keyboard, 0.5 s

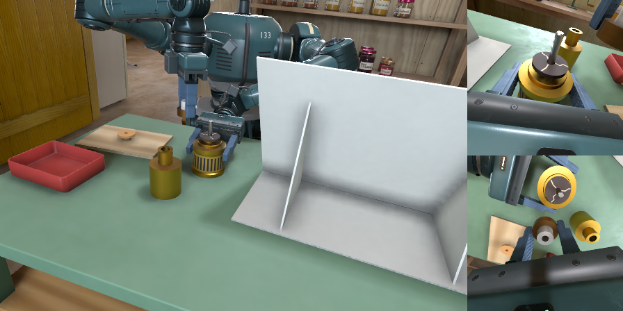R -82 223 653, -1 100 0, 40 0 -91, 40. L -30 312 633, -24 24 -94, -97 0 25, 74. Base. Camera 364, 4 45 89, 100 -9 0

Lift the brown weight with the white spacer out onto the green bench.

R> a42 f79 w11 x4 L> x11
